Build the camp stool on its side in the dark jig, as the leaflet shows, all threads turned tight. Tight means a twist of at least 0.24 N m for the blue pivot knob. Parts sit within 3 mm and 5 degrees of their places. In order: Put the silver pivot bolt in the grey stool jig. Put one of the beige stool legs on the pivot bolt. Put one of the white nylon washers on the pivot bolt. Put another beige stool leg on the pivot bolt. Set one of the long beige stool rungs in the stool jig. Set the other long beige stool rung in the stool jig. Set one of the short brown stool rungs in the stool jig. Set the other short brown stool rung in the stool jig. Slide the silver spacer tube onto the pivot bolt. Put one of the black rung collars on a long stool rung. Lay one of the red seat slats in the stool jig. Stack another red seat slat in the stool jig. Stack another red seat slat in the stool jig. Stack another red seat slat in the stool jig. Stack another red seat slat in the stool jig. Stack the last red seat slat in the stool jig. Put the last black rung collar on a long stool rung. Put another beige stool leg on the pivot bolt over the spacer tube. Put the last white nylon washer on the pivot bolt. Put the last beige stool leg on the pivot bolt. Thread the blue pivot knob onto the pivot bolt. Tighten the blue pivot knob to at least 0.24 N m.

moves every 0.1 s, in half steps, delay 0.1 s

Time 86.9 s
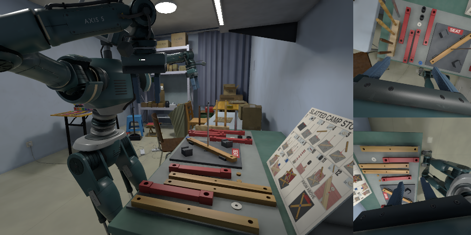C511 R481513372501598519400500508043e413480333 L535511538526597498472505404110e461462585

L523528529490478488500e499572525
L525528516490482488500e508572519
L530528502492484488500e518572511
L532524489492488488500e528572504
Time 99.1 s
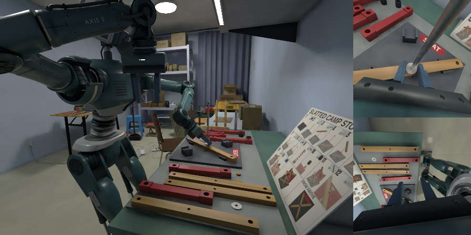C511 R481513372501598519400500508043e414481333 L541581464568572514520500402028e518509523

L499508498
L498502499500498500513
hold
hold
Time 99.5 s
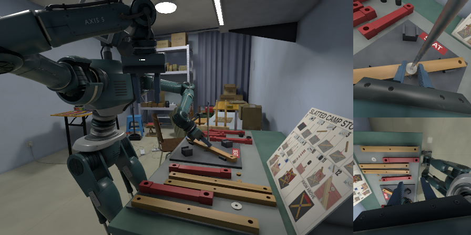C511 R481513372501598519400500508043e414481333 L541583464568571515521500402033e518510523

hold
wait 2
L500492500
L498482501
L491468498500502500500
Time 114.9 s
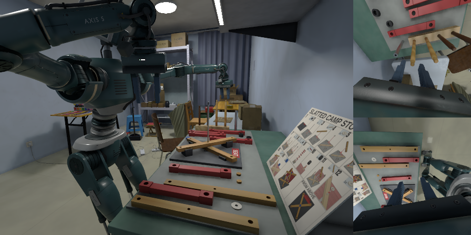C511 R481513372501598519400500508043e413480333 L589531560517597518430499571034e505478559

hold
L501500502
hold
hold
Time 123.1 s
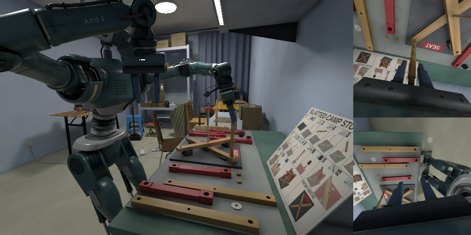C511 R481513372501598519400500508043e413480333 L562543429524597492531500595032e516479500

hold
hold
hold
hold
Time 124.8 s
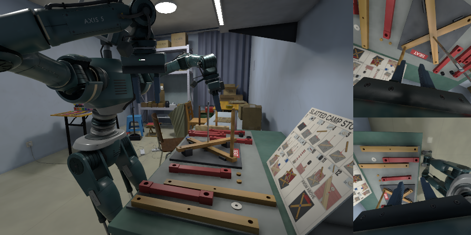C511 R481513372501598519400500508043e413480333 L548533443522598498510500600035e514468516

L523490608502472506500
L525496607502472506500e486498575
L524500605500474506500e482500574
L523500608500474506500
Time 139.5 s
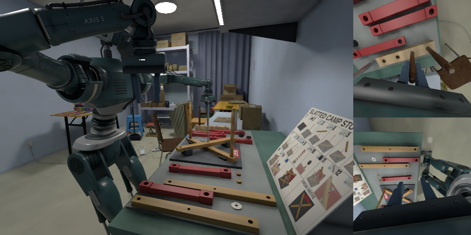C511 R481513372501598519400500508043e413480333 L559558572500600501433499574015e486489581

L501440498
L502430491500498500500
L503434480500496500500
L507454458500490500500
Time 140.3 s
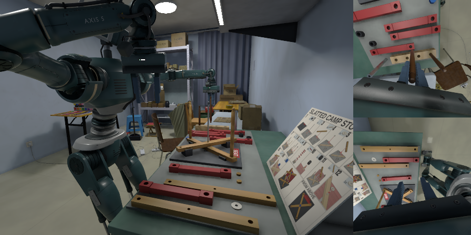C511 R481513372501598519400500508043e413480333 L563540555500600501423499564015e490484578

L521498388500472500500
L521500388498472501500
L521500388498472501500
L521500388500472500500
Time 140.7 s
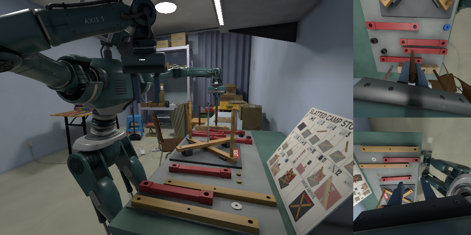C511 R481513372501598519400500508043e413480333 L567540531499600501412499547015e500480567

L521500386500472500500
L523500387499472498500
L521500388499472498500e540492415
L521498388500472500500e534492409
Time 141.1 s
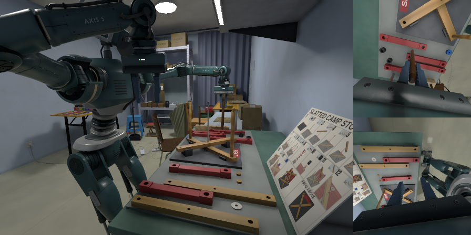C511 R481513372501598519400500508043e413480333 L572541507499600501404499528015e510478551

L519500394500474500500e529498408
L517502410499478498500e523502416
L514504425498482499500
L510504449498488501500
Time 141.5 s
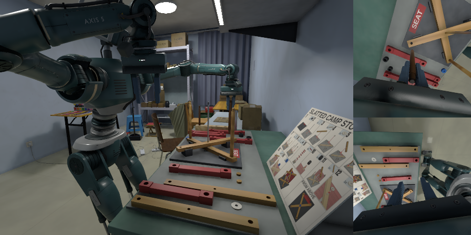C511 R481513372501598519400499508043e413480333 L576541486499600502401499510015e516477532

L506504471500494500500
L503502489
L501500496
hold
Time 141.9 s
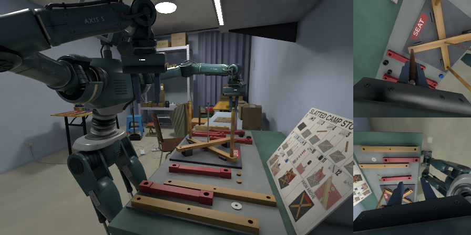C511 R481513372501598519400500508043e413480333 L577542480499600501400499506015e517479524

hold
L501500502500498500500
hold
L500500500500500500500
hold
L500500500
L501508502
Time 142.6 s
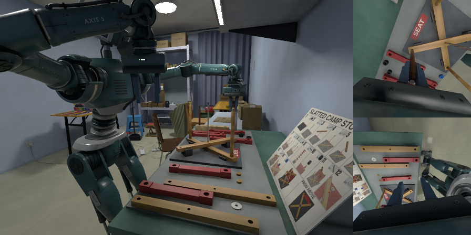C511 R481513372501598519400500508043e413480333 L577542480499600501400499505015e517479524

L503516503
L502520501
L500518500
L500518500
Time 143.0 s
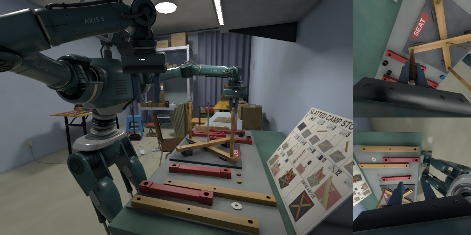C511 R481513372501598519400500508043e413480333 L577545480499600501400499505015e518480524

L500518500
L500518500
L500514500
L500508500
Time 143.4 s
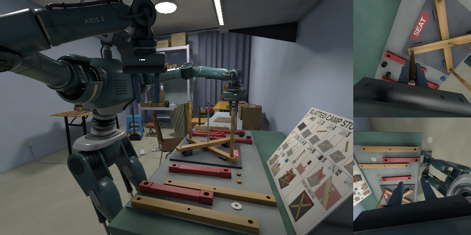C511 R481513372501598519400500508043e413480333 L577548480499600501400499506015e518482524

hold
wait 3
L500500500500500500517
hold
hold
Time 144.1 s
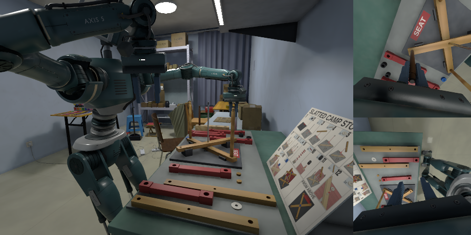C511 R481513372501598519400500508043e413480333 L577549480499600501400499505016e518482524

hold
hold
hold
hold
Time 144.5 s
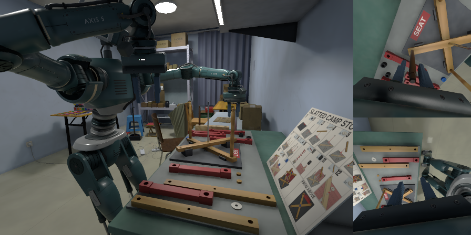C511 R481513372501598519400500508043e413480333 L577549480499600501400499505032e518482524

hold
hold
hold
hold
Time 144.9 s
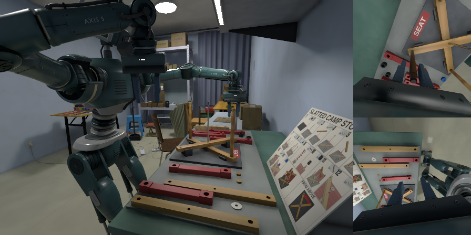C511 R481513372501598519400500508043e413480333 L577549480499600501400499505032e518482524

hold
hold
hold
hold
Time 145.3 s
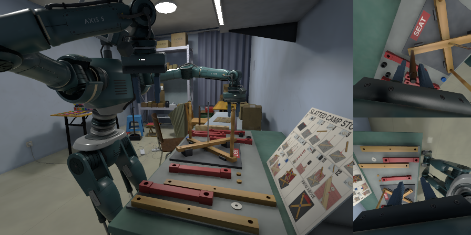C511 R481513372501598519400500508043e413480333 L577549480499600501400499505032e518482524

hold
hold
hold
L499494504500498500500
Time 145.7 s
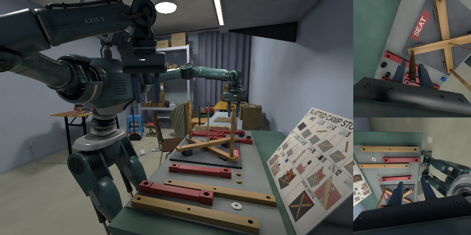C511 R481513372501598519400500508043e413480333 L577549480499600501400499505032e518482524

L496486514500494500500
L491480532502488499500
L484480551504482501503
L477484571506474500500
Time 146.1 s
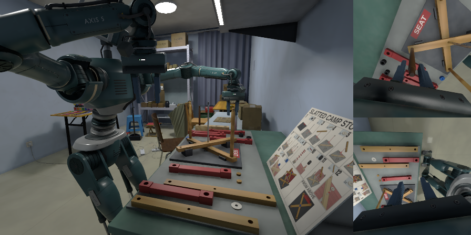C511 R481513372501598519400500508043e413480333 L576547483499600502400499501032e517480528

L471492586506466500500
L467496595507464502500
L466496597507462502500
L466496597507462502500
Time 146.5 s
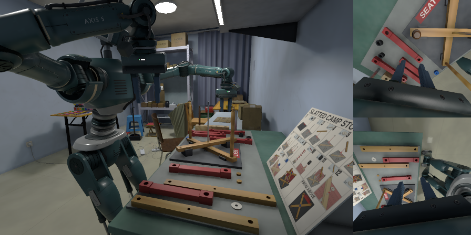C511 R481513372501598519400500508043e413480333 L571544500498600506402500479035e513477543

L464496598507462504500e463490567
L464496598508462506500
L465494596507464504500
L466496597507462504500
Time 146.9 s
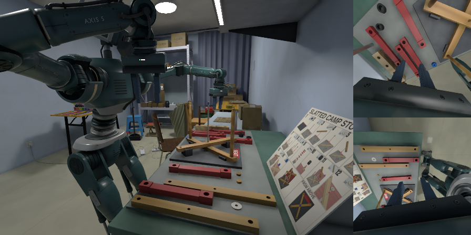C511 R481513372501598519400500508043e413480333 L563543521494599510412499452035e505476558

L465494596506462505500
L465496596506464507500e459526554
L465496596506464507500e458526550
L464496598506462507500e460518543
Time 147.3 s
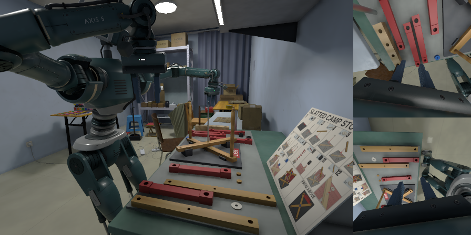C511 R481513372501598519400500508043e413480333 L556542542488599512428500430035e496479570

L465494596506462507500
L465494594504462507500
L468496589504466507500
L472500577504470505500
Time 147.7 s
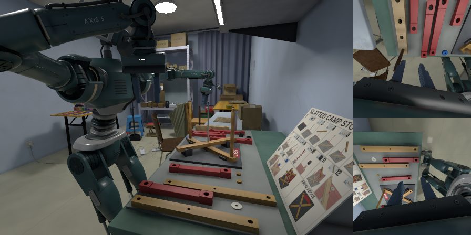C511 R481513372501598519400500508043e413480333 L548541562480597511451500413035e488483579

L478502559503476503500
L485504540501484504500
L492504523501492502500
L497502511501496502500
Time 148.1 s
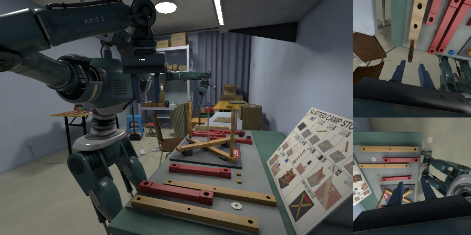C511 R481513372501598519400500508043e413480333 L543541575475596509467500405035e483486583

hold
hold
hold
hold
L500506500
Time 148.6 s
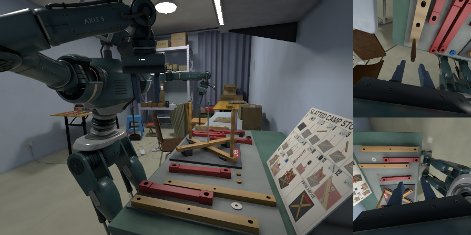C511 R481513372501598519400500508043e413480333 L543541577474596508469500405035e482486583

L500514500
L500526500
L500538500
L498548501
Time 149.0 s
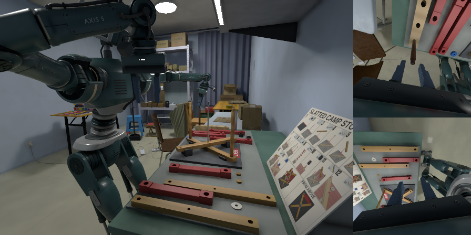C511 R481513372501598519400500508043e413480333 L543545577474596508469500405035e483486583

L498554501
L500548500
L502538499
L502526499
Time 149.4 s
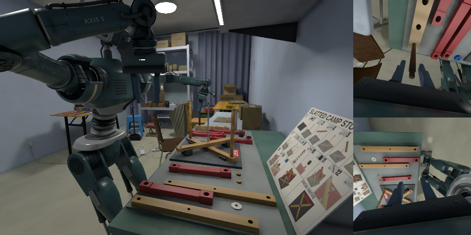C511 R481513372501598519400500508043e413480333 L542555577474596508469500405035e483488583

L500516500
hold
L500502500
L500500500502500499465
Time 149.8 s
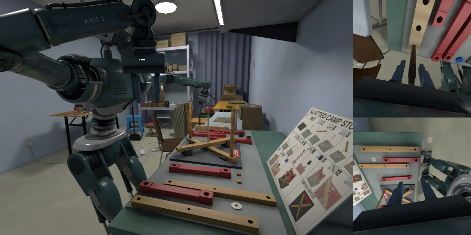C511 R481513372501598519400500508043e413480333 L542558577474596508469500405035e484489582

hold
hold
L500500500
hold
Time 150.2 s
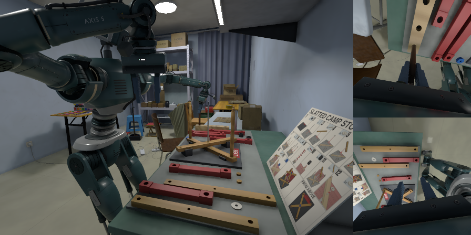C511 R481513372501598519400500508043e413480333 L542558577474596509469501405015e484489582

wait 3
L500490500
L500478500
L500458500
L500440500
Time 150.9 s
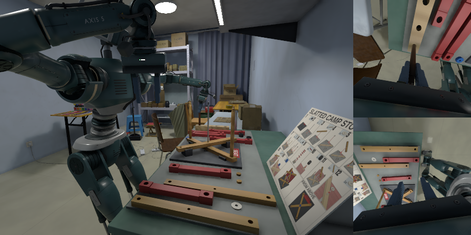C511 R481513372501598519400500508043e413480333 L542556577474596509469501405015e483489583

L500432492
L499434482500502500500
L499452461500506500500
L498474436501508502500
